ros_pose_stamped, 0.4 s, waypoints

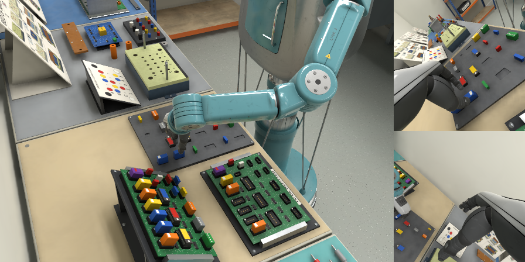R 468 70 392, 0 0 -100, 100 0 0, 96, tips 15 -12 123, 21 106 124, 4 106 125. L 523 238 47, 0 0 -100, 0 100 0, 11, tips 15 -28 125, 15 -65 125, 6 -43 74. Base. Camera 807 944 780, -32 -67 -67, -91 42 1
right_pose: {position: {x: 0.4678, y: 0.0695, z: 0.3925}, orientation: {x: -0.707, y: -0.707, z: 0.000, w: 0.000}}
right_gripper: {position: 0.0960}
right_thumb: {thumb_x: 0.0150, thumb_y: -0.0120, thumb_z: 0.1231}
right_index: {index_x: 0.0212, index_y: 0.1056, index_z: 0.1243}
right_middle: {middle_x: 0.0040, middle_y: 0.1063, middle_z: 0.1253}
left_pose: {position: {x: 0.5226, y: 0.2383, z: 0.0468}, orientation: {x: 0.001, y: -1.000, z: 0.000, w: 0.001}}
left_gripper: {position: 0.0108}
left_thumb: {thumb_x: 0.0151, thumb_y: -0.0284, thumb_z: 0.1247}
left_index: {index_x: 0.0153, index_y: -0.0651, index_z: 0.1252}
left_middle: {middle_x: 0.0064, middle_y: -0.0433, middle_z: 0.0739}
base: {forward: 0.0000, left: 0.0000, turn_left: 0.000}

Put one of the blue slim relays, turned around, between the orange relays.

right_pose: {position: {x: 0.4672, y: 0.0696, z: 0.3930}, orientation: {x: -0.707, y: -0.707, z: 0.000, w: 0.000}}
left_pose: {position: {x: 0.5203, y: 0.2388, z: 0.0248}, orientation: {x: 0.001, y: -1.000, z: 0.000, w: 0.000}}
left_gripper: {position: 0.0110}
left_thumb: {thumb_x: 0.0152, thumb_y: -0.0284, thumb_z: 0.1247}
left_index: {index_x: 0.0153, index_y: -0.0654, index_z: 0.1260}
left_middle: {middle_x: 0.0064, middle_y: -0.0435, middle_z: 0.0737}
base: {forward: 0.0002, left: 0.0000, turn_left: 0.000}
